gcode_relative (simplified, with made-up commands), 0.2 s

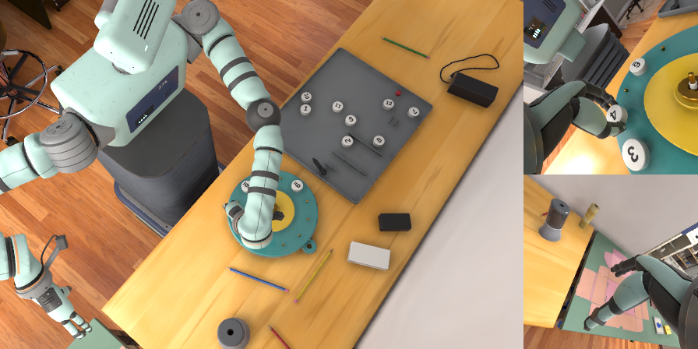R 361 -482 262, 1 0 -100, 94 -34 1, 81, tips 13 -10 103, 18 89 104, 3 90 105. L 457 -73 59, 0 0 -100, 98 -19 0, 27, tips 13 -20 104, 20 -60 106, 5 -60 105. Base. Camera 718 -310 1198, -23 31 -92, 79 61 1

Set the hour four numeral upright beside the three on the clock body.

T2 G91 G1 X-0.9 Y0.8 Z0.4 A0.0 B0.0 C0.0 S11.9
